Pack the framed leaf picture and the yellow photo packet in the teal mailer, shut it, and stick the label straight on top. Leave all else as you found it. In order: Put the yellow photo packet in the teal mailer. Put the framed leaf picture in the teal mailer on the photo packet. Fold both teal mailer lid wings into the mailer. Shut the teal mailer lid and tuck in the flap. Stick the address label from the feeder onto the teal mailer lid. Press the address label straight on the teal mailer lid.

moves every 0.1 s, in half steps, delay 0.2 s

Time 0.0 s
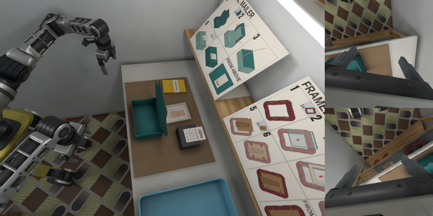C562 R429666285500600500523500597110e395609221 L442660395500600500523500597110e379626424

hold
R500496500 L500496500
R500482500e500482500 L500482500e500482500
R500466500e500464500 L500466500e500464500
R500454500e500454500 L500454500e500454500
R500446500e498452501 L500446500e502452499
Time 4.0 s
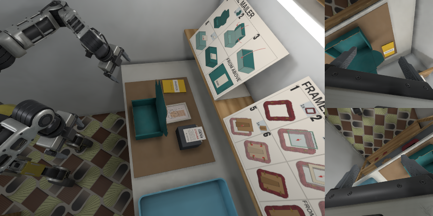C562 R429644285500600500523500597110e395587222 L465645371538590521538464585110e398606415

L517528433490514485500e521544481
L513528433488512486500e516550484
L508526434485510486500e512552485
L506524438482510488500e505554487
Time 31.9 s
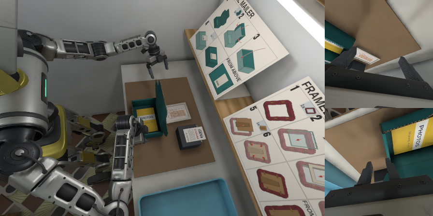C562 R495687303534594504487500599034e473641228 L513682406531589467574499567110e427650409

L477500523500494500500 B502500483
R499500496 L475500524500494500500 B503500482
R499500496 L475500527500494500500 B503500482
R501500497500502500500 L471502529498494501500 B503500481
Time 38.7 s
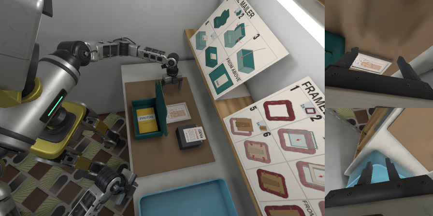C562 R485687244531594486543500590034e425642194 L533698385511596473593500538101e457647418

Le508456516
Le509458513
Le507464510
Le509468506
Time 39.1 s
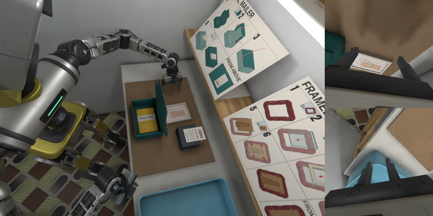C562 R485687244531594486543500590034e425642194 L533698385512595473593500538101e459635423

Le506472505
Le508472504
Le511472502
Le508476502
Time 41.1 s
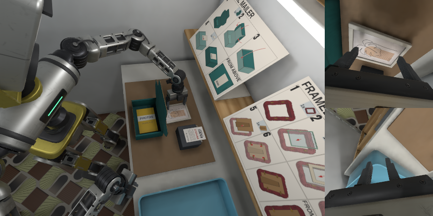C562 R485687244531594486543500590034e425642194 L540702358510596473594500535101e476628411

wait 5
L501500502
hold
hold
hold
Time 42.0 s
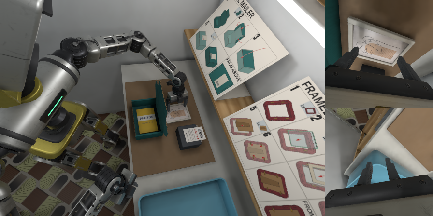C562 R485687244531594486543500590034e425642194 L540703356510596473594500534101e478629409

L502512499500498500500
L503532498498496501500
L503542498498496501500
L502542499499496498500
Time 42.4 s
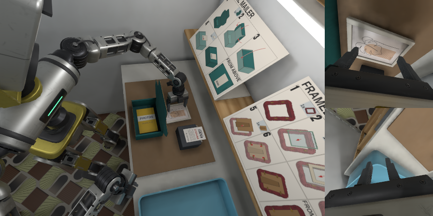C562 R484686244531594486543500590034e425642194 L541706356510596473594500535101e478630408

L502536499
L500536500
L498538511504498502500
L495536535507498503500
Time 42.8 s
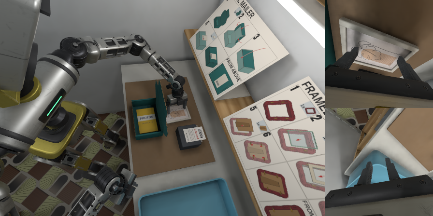C562 R484686244531594486543499590034e425642194 L541710355512595472593500537101e478633407

L491532564511496505500
L486532597514492507500
L480532606517488508500
L476530606518486509500
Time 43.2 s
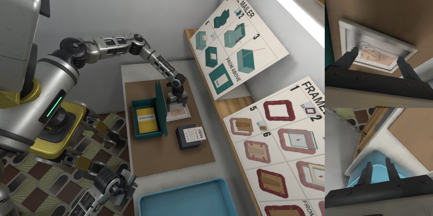C562 R484687244531594486543499590034e425642194 L541710361511596474592500538101e477632408

L473530606518484509500
L468530606517480510500
L466530606517476510500
L463532602515472512500
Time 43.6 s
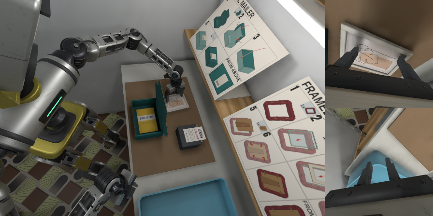C562 R484687244531594486543499590034e425642194 L538710380509598484587500549101e473630414

L463532598515470512500
L460532587512470511500
L467530569510474510500
L470530562510478510500
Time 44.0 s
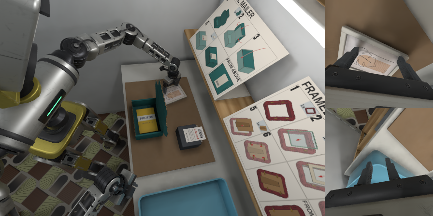C562 R484686244531594486543499590034e425642194 L533710399506600493575500566101e467627420

L476530543507486507500
hold
hold
hold
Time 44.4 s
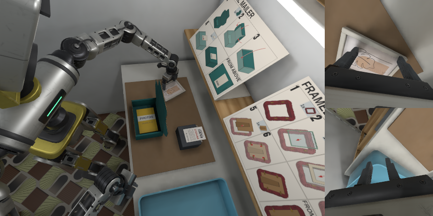C562 R484687244531594486543499590034e425642194 L531711407504600497566500575101e465626422

L487504516
L487482513501498502497
L505470489493484486500
L513470469488472472496
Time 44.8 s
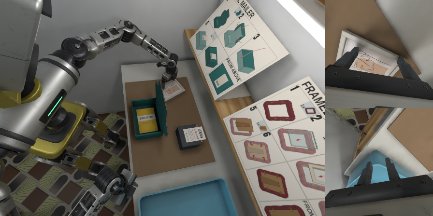C562 R485687244531594486543500590034e425642194 L529710409502600498565500576101e464625422

L517482464484466465500
L518492466481464462500
L516494467482464464500
L515494468484468465500
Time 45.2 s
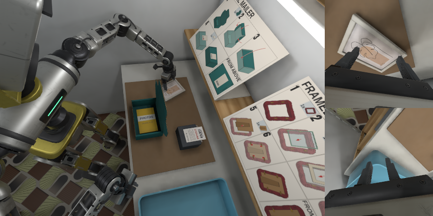C562 R485686244531594486543500590034e425642194 L532705403524597491548497588097e458621427

L513494477486474473500
L508496483488482482497
L504498492493490490500
hold
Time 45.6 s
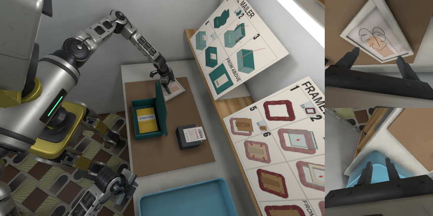C562 R485686244531594486543500590034e425642194 L535704397547587488527499596096e453619430

hold
hold
L500500500
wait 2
L502500499
L502500496 B500500501
R501500502 L502500496 B500500503
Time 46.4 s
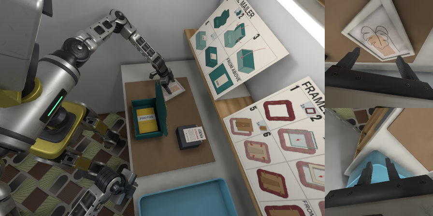C562 R485686244531594486543500590034e425642194 L535704396550586487524500597094e452618430

R502500503500498500500 L502500496500502500500 B500500505
R503500505 L504500495 B499500506
R503500505 L507500493500502500500 B499500507
R502500503 L509500489500502500500 B499500508
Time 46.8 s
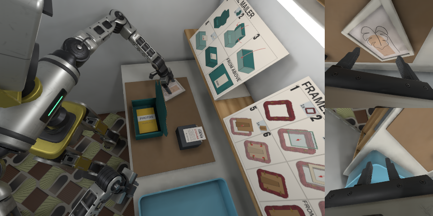C562 R485686245531594486542500591034e426642195 L535704396550586488524500597094e452619430

R502500503500498500500 L512502485500502500500 B499500510
R503500505 L513502484500504500500 B499500512
R503500505 L513500484500504500500 B499500513
R502502503 L514500478500504500500 B499500514
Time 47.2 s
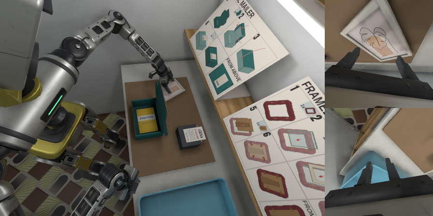C562 R487686248531594487539500592034e429642196 L534704397550586488523500597094e450620431

R502502503500498500500 L518500473500506500500 B499500515
R502500503 L521500474500506500500 B499500516
R502500503 L521500471500506500500 B499500517
R502500503 L522500468500506500500 B499500518
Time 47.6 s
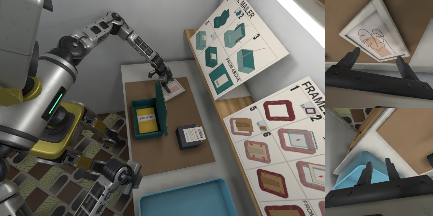C562 R490687253532594489534500594034e435643198 L533704399550586488522500597094e448622431

R502500503500498500500 L524500467500506500500 B498500520
R501500504 L525500466500506500500 B498500521
R501500504 L527500465500508500500e529506485 B498500521
L529500461500508500500e532508483 B498500521
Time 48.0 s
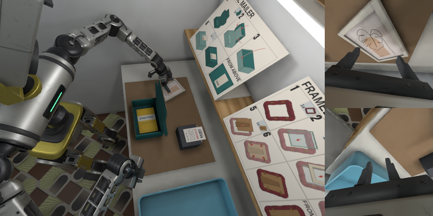C562 R493687259532594491528500596034e441643201 L533704400550586489521500598094e445626432

R503500501 L530500458500508500500 B498500522
R501500502 L528500459500510500500 B499500523
R501500504 L531500460500510500500 B499500524
R501500502500498500500 L533500456500508500500 B498500524
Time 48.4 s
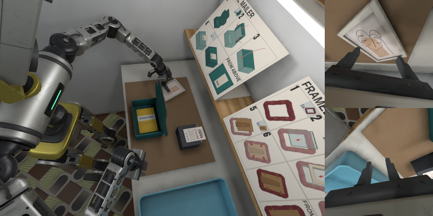C562 R495687267533594493521500598034e447643205 L532704400550586489521500598094e443628431

L533500453500508500500 B498500524
R500500500 L533498453502510499500 B498500524
R501500502 L535500455500510500500 B498500525
L535500455500510500500 B498500525
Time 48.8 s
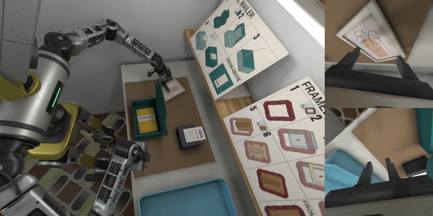C562 R498686275533594496513500599034e455643210 L532704401550586489521500598094e441631430

L533500453499510498500 B498500524
L533500453500510500500 B498500524
L533500453500510500500 B498500524
L533500453500508500500 B498500524
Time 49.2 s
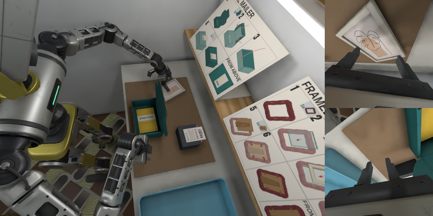C562 R500686283534594498505500600034e461643215 L532704401550586489521500598094e439634428

L533500453500508500500 B498500523
R499500498 L535500455500510500500 B498500523
L533500456500510500500 B498500522
R501500497 L531500457500508500500e532500473 B498500522
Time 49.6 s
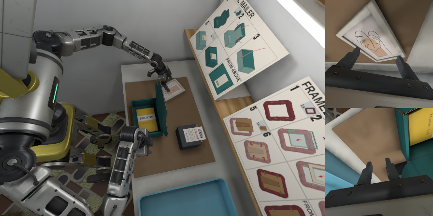C562 R501686291534594501498500600034e467643220 L532704401550586489520500598094e437636425

R501500497500502500500 L531500457500508500500e532498473 B498500521
R501500497 L530500458500508500500 B499500520
R499500498 L528500459502510499500 B499500519
R499500496 L529498461502508499500 B499500518
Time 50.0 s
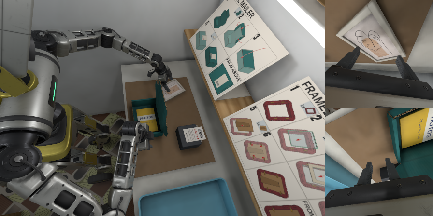C562 R501686297534594503492500600034e472643225 L532704401550586489521500598094e436637422

R499500496 L526498463500508500500 B498500517
R499500496 L525500466500508500500 B498500516
R498500497500502500500 L524502467499506498500 B499500515
R501500497 L522500468499506498500 B499500513
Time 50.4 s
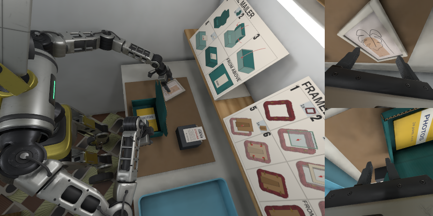C562 R501686303533594505487500599034e476643229 L532704400550586489522500598094e436638418

R501500497 L521500471500506500500 B499500512
R499500496 L518500473500506500500 B499500511
R499500496500502500500 L515500475500504500500 B499500510
R499500496 L514500478500504500500 B499500508
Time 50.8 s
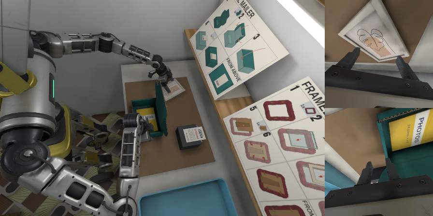C562 R501686306533594506484500599034e479643231 L533704399550586488523500597094e436639414

R499500496 L514500481500504500500 B500500507
R501500494 L510500483 B500500505
R501502494500502500500 L509500489500502500500 B500500504
R498500494 L508500490500502500500
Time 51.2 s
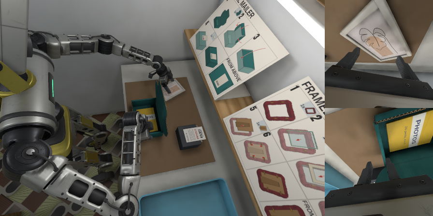C562 R500686308533594506482500598034e481643233 L534704398550586488523500597094e437639411

R499500496 L506500491500502500500
R501500494 L504500492
R501500497500502500500 L502498496
L502498499
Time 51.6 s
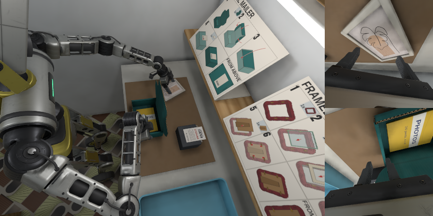C562 R500686308533594506482500598034e480643233 L535704396550586487524500597094e437639409

R500500500
hold
hold
hold
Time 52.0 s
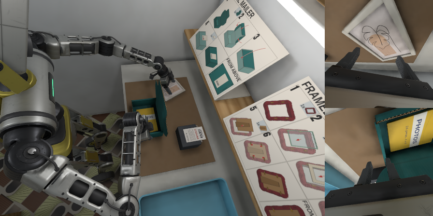C562 R500687307533594506483500599034e480643232 L535704396550586487524500597094e438639409

R489502522499504496500 L501494502500496500503
R475504546500510490496 L503490505500492500500
R464504571502514484500
R455506586502518482500
R449506593501520480500
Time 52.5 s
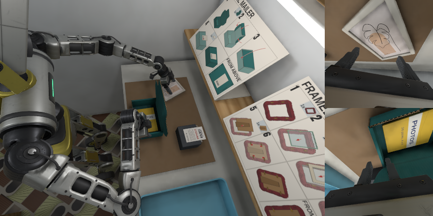C562 R498687312537593505486500599031e481645238 L536702396551586489521500598097e438639409

R451506589501518480497e490528623
R461504570502514484500e487516598
R473502550502510489500e487510567
R486500526
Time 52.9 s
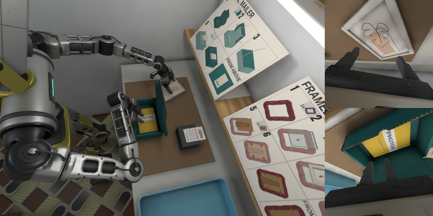C562 R488688331550587499500501600027e482653264 L536702396551586489521500598097e438639409

R496500508
hold
R502500499500500500500
R500500500 L500504500500500500497
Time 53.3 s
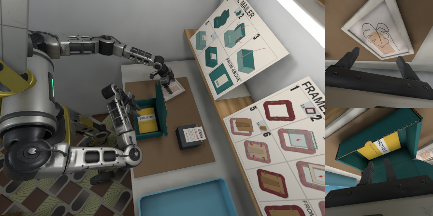C562 R484688338554584497505500600027e480655273 L536702396551586489521500598097e438639409

L502522499500500500497
L501538497
L499544498
L499540498
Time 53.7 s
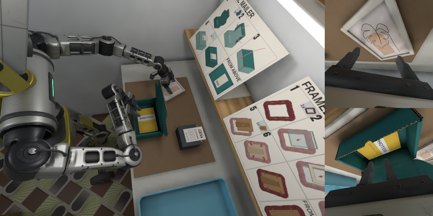C562 R484688338554584497505500600027e480655273 L536704396551586489521500598094e438640408

L500534500501500502500
L497540499501502504500
L486538505502502511500
L472536512502500518500
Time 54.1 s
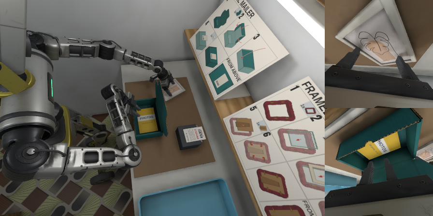C562 R484688338555584497505500600027e480655273 L536709396551585489521500598094e439642404

L453536520505500528500
L435536529508498536500
L429538531507494539500
L427538531507492542500
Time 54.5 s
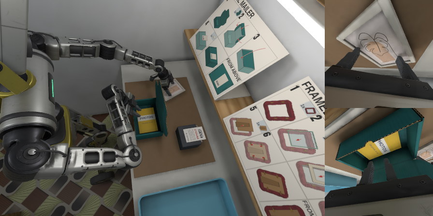C562 R484689338554584497505500600027e480655273 L534709397545589490522500598094e440641405

L420538525507490542500
L418538522505486540500
L412538516504482538500
L406536511502480535500
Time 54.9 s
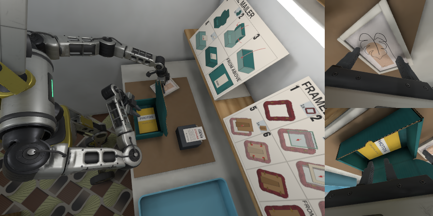C562 R484688338554584497505500600027e480655273 L522710401523597496517500599094e440638407

L401534504500476524500
L398534499500472514500
L398532489498470508500
L404532483499470506500
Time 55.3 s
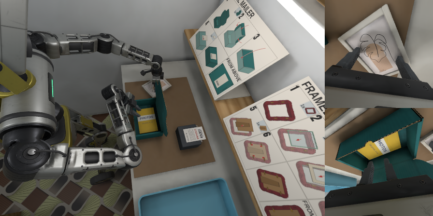C562 R484688338554584497505500600027e480655273 L506711403505600500503500600094e434638414

L413530475499474506500
L419530473499478506500
L434528470498486504500
L448528473499494506500
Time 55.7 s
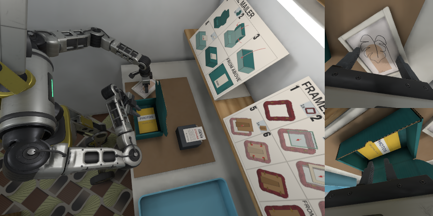C562 R484688338554584497505500600027e480655273 L488711400504600501481500598094e421640425

L471528486
L482528495
hold
hold
